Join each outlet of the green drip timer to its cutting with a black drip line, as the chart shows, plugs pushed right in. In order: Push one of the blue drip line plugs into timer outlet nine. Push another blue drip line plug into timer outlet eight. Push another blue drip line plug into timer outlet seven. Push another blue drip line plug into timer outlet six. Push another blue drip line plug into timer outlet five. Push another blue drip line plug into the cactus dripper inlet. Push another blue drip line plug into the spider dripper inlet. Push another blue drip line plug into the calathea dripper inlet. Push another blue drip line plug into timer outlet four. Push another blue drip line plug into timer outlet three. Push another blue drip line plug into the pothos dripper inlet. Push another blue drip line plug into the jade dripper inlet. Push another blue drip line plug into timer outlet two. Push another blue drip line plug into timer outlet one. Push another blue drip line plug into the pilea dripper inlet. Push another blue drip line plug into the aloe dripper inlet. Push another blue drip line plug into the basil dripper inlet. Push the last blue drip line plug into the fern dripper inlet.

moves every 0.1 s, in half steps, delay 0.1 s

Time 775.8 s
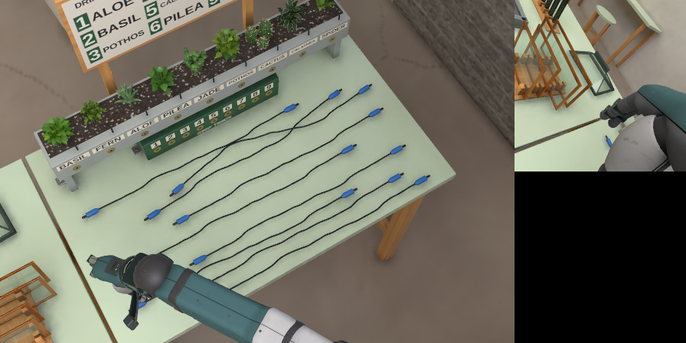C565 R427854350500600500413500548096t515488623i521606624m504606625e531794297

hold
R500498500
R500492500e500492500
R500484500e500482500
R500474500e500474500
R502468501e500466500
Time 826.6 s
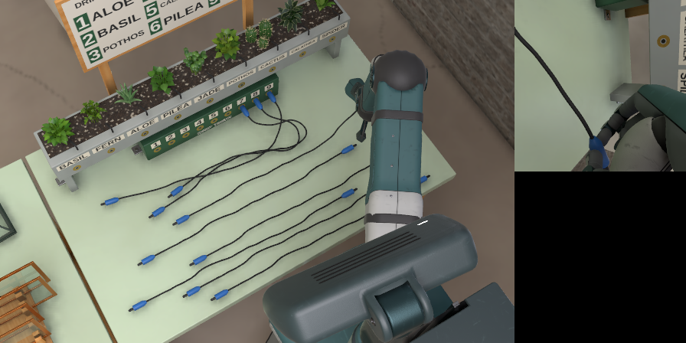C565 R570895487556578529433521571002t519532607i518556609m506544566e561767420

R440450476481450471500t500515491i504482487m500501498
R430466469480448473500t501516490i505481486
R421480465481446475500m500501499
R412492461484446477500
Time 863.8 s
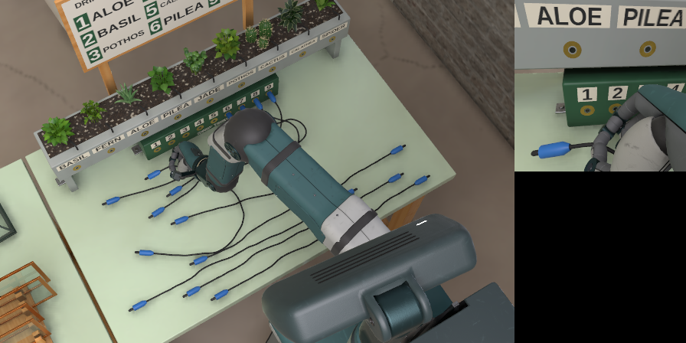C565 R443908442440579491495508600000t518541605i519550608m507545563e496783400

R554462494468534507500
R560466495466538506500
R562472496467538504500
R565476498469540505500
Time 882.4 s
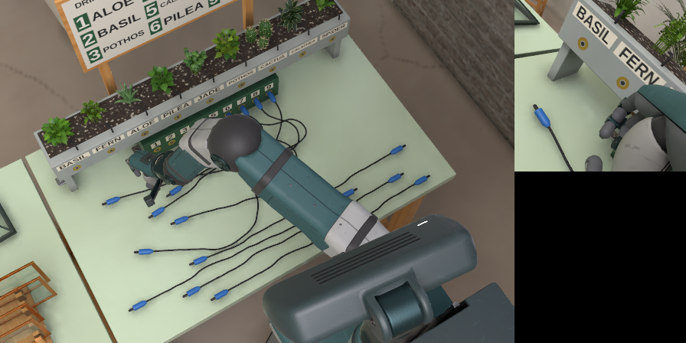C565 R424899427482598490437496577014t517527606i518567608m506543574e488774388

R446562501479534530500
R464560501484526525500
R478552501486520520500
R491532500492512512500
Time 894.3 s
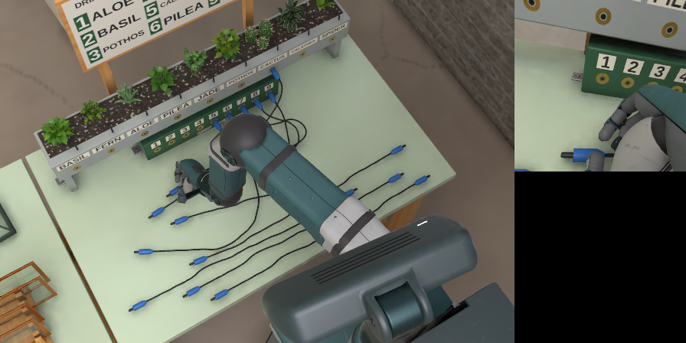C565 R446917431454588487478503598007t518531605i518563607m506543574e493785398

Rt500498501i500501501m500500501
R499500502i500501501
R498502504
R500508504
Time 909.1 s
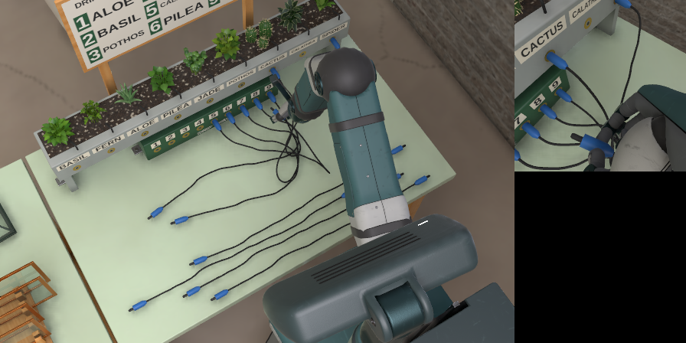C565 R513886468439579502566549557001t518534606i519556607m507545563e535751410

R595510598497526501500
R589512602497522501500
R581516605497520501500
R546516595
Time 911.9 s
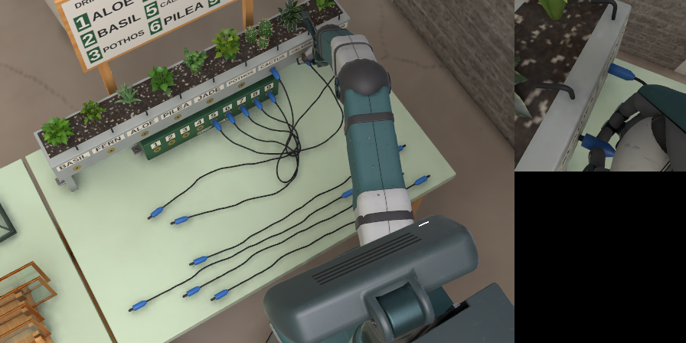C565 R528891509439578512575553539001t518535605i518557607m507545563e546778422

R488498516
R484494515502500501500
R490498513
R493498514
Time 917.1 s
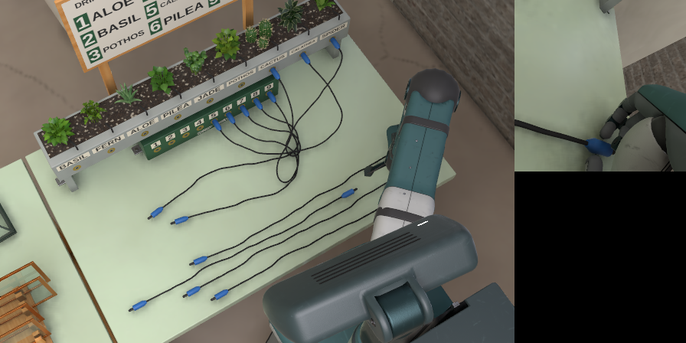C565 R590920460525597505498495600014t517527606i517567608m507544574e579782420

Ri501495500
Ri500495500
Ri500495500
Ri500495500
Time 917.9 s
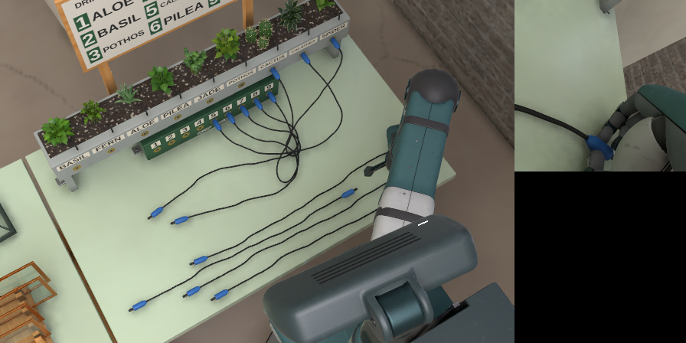C565 R590920460525597505498495600003t518533605i518558607m507544573e579782420

R500474500t501510497i502489495m500500497
R500460500t500505500i501492497m500500497
R500456500m500500497
R500470500t500505498m500500497
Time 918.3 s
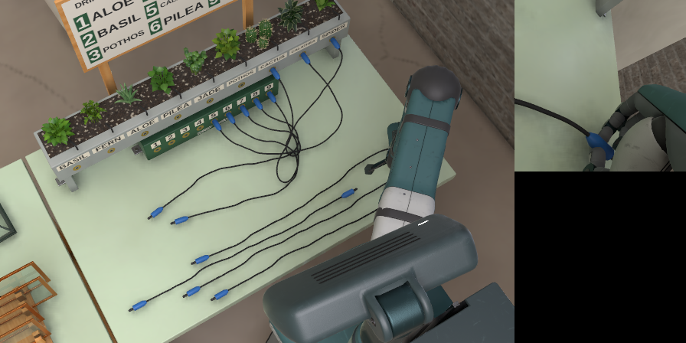C565 R590914460526597505498495600001t518535605i518558608m507544569e578775419

Rm500500497
hold
Rm500500497
R498496499498498499500
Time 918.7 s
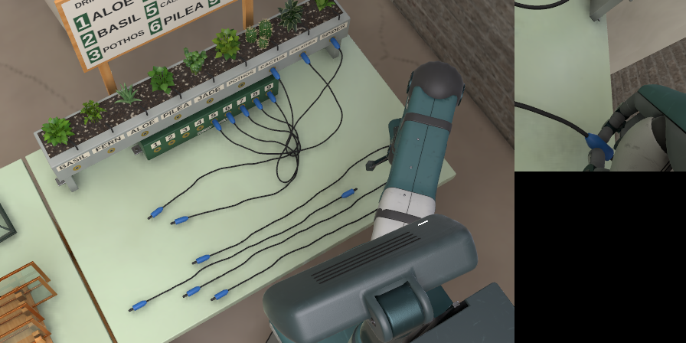C565 R590912460525597505498495600002t518534605i518558608m507544566e578774419

R488478501494488495500
R477458502487478490500m500501499
R463442503481466484500
R453434502477458483500t500507497i502491495
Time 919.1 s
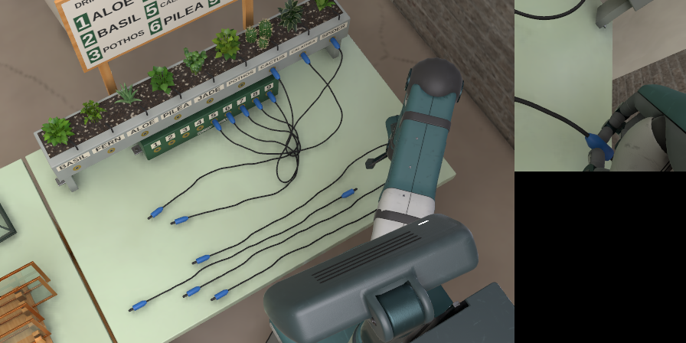C565 R588907460529596503490500599002t518534605i518558608m507544563e576769418

R441432503475452482500
R432436503475448482500t500508496i502489493
R424444502477446483500t501510495i503488492
R418452501479446483500t501512494i503486491
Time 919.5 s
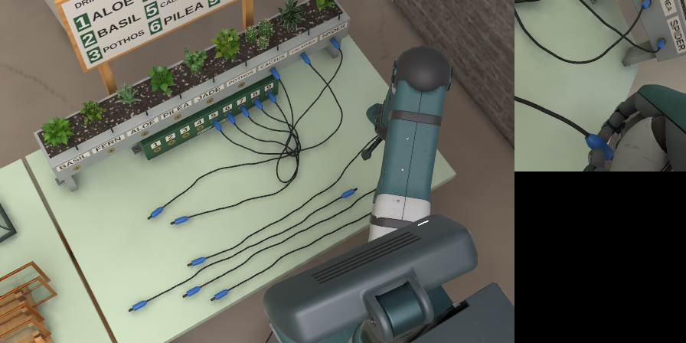C565 R577894460542591499459520589002t518534605i518558608m507545563e567754413

R407464500481444484500t501514493i502485490
R398476501481444484500t502515492i497485490
R389488501483444485500
R380498501486444487500t503515493
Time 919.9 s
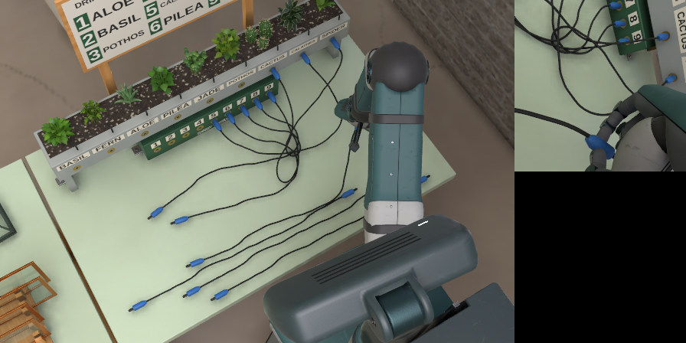C565 R559885461552585506431537562001t517535605i519557607m507545563e554747410

R374510496488444488500
R371518492489446490500
R374524491491452491500
R375530488493456492500
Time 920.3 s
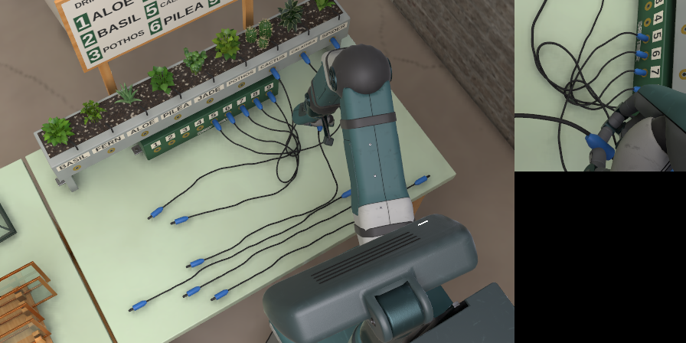C565 R534887461554582520417549526001t517535605i519557608m507545563e539749410

R379538485494458493500
R380542483495462496500
R381546481497466496500
R381550479499468497500
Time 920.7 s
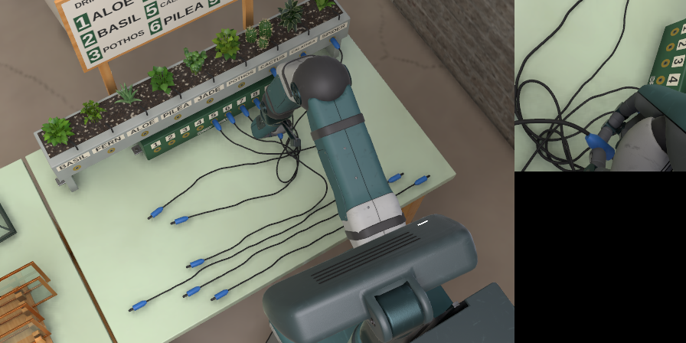C565 R509894459550580532416554498001t517535605i519557608m507545563e524757409

R383552480499470497500
R382554482499474497500
R385554490498476499500
R392550500501478498500
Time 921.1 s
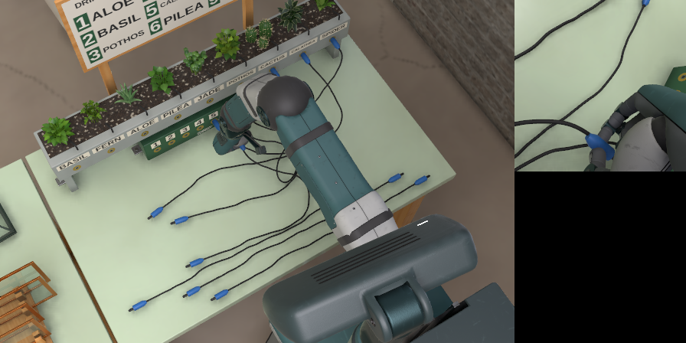C565 R485905457544580541420555478001t518535605i519557608m507545563e509770407

R417536525
R446518543
R472506540
R486500524
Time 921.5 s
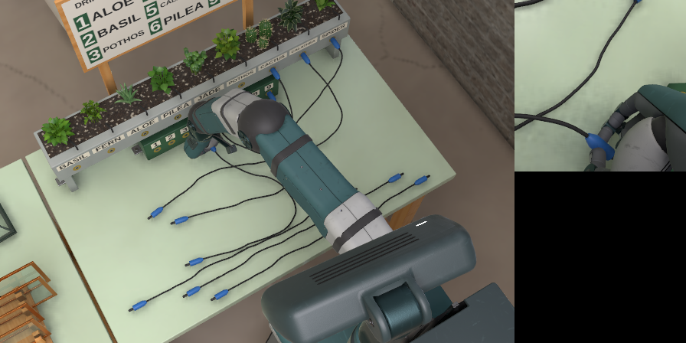C565 R467913461540580545423556470001t518535605i519557608m507545563e502786405

hold
Rt502511495i503487491m500501499
R500500500t502506498i502490494
R500500500500500500500t501504499i502492495
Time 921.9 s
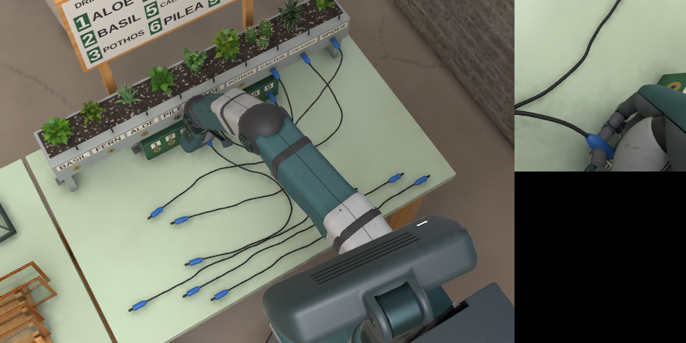C565 R466913465540580545422556471001t518535605i518557607m507545563e502789406

hold
hold
R500502504504494502500
R500504509508488502500
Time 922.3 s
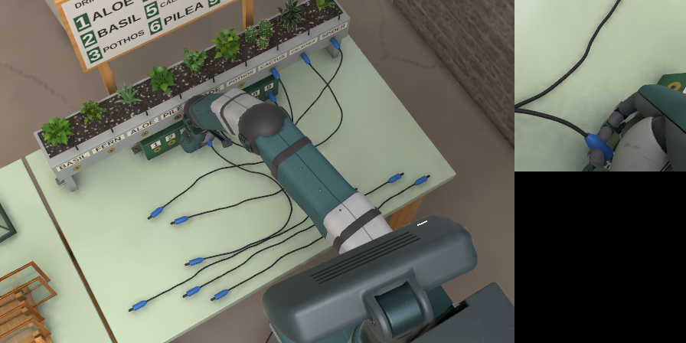C565 R466913464540580545422556471003t519534606i519557608m507546562e502789406

R499504511510486502500
R498502508510488502500
R498502504506492501500
hold
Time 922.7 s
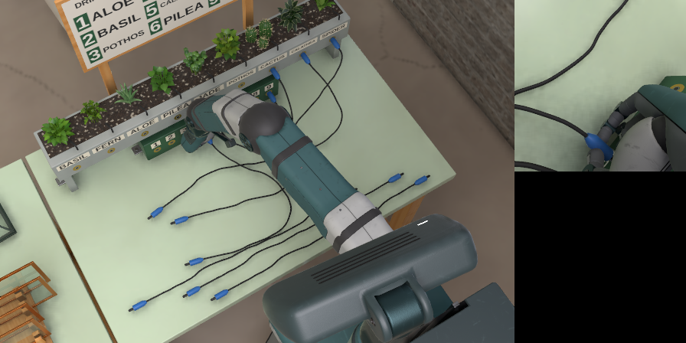C565 R465913467535577553424556467003t519534606i519557608m507546562e502788406

hold
R500498500500500500500
hold
R500498500500502500500
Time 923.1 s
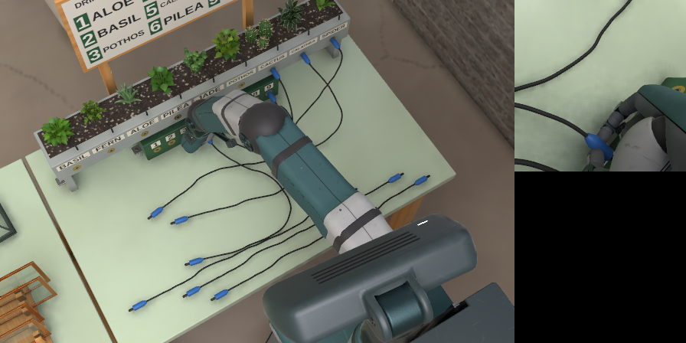C565 R465913467534577554425557467003t519534606i519557608m507546562e502788406

R499498502501504503500
R497498507
R493500510500502500500
R492500512
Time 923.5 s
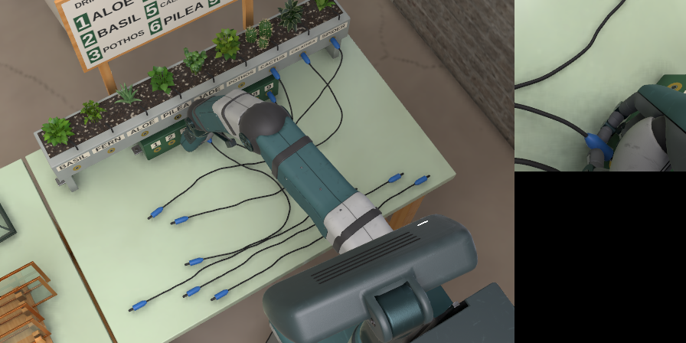C565 R464913468534577554424556468003t519534606i519557608m507546562e502788406

R492498512
R495496506
Rt500507497i501491495
Rt500509496i501490494
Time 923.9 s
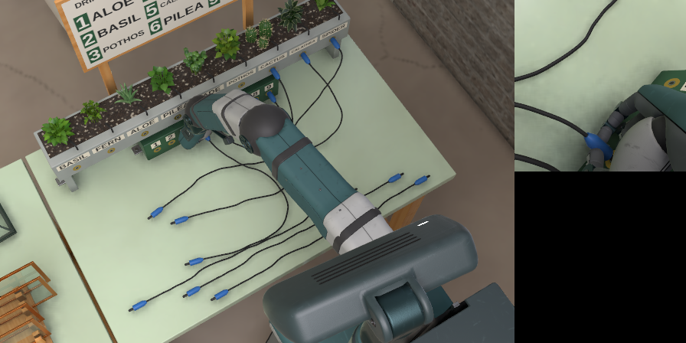C565 R463913469534577554424556468003t519534606i519557608m507546562e502790406

R499498506t500511495i502488493
Rt501512494i503487491
Rt501514493i503485490
R497496505t502516492i504484489
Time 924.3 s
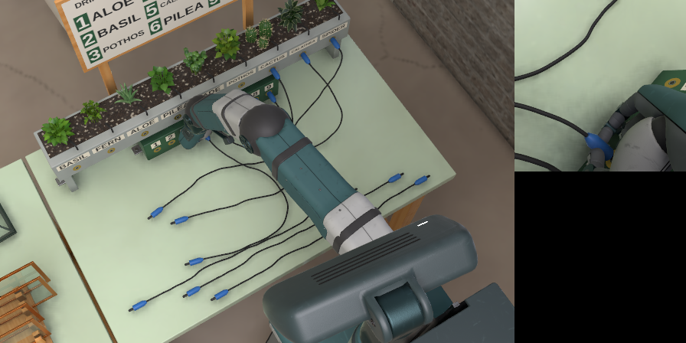C565 R463913469534577554424556468002t518535605i519557607m507546562e502790406

R493494510t501515492
R489494515
R488496516
R487494518
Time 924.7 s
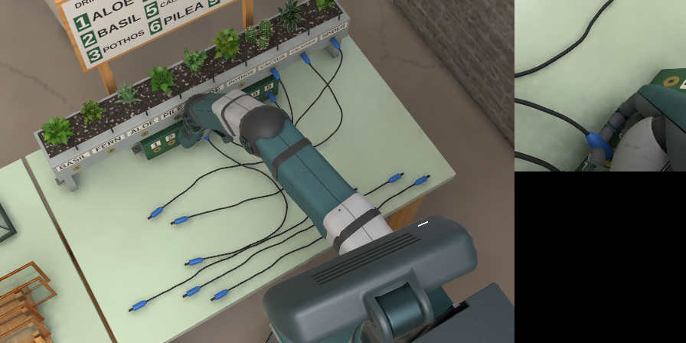C565 R463913470535577553424556468001t519535605i518557607m507546562e502791406

R490492522
R493490525
R488492525
R485494522
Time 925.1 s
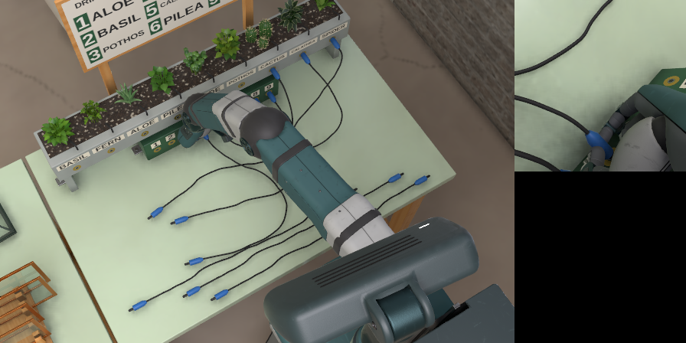C565 R463913470534577554425557467001t519535604i518558607m506545562e502793406

R488494516
R493494514
R494492513
hold
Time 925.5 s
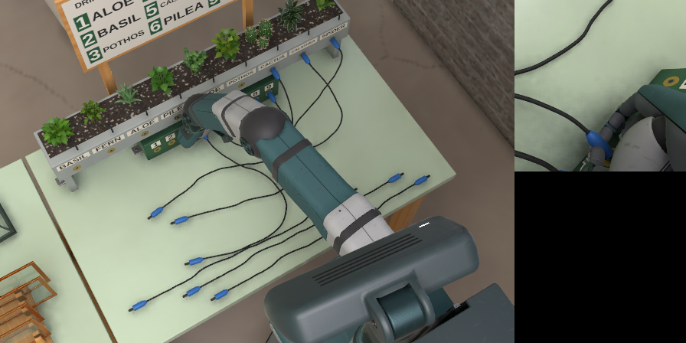C565 R463913470534577554424557467001t519535604i518557607m506545561e502792406

hold
R494496508t500511495i502488493m500500501
R497496505500500500500t500503499i501496499m500500501
R498498504t500499500i499501500m500500499
R501500498500500500500t500496501i498503500m500500499
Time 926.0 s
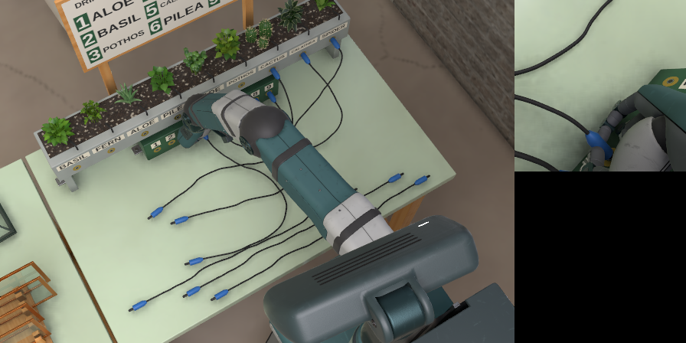C565 R463913470534577554424557467002t519535605i521558608m506545562e502792406

R503500493503492499500t500495501i499504499
R506500487505484498500
R509500482507480499500t500498500i499504500m500500502
R508498484507482499500t499500500m500498506
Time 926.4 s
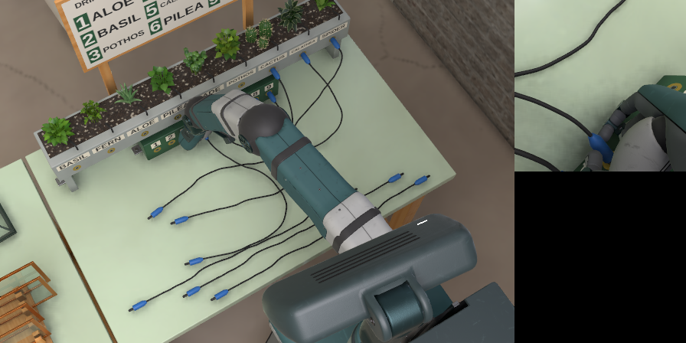C565 R463913469531576558427558464008t519530606i518562607m506545561e502789406

R505498489504488497500m500499509
Rt499500500m500499509
Rm500500506
Rm500500504
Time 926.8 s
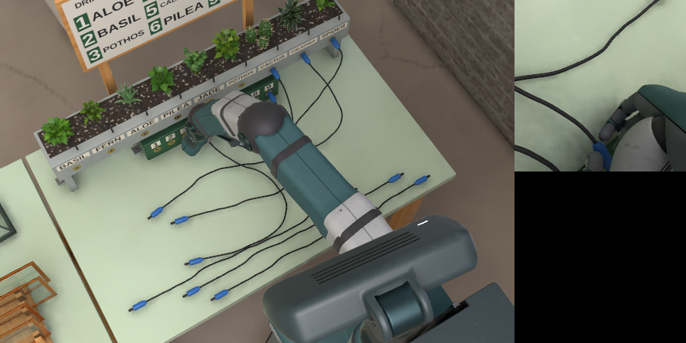C565 R464913467526573563431560459009t519530606i518564608m506544569e502786405

R502500501t499504501i500495500m500500503
R503500499
R504500497i501495500
R503500499t500502500i501495500
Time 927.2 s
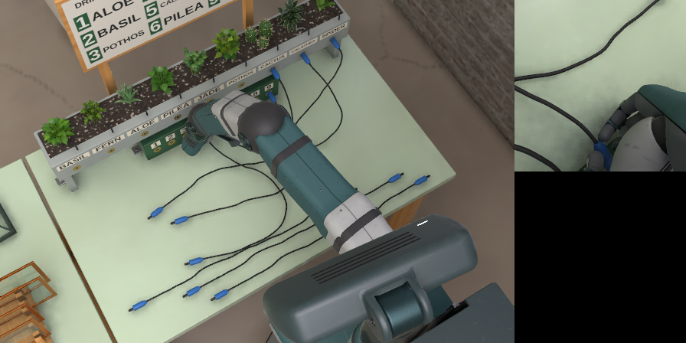C565 R464913467526573563431560459004t518533607i518561608m506543574e502786405

Rt500502500i501495500
Ri500495500
Rt500500498i500498498
R502500501t501507495i501493495m500500497
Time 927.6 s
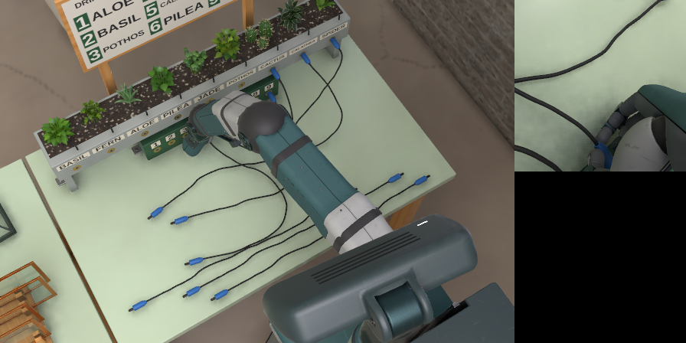C565 R464913466527573563431560459001t517534607i518557609m506543574e502786405

R501500503t502513492i503488491
R497498505t502515492i503486491m500500497
R496496509t502515492i503485491m500500497
R494496513t502516492i504484491m500500497
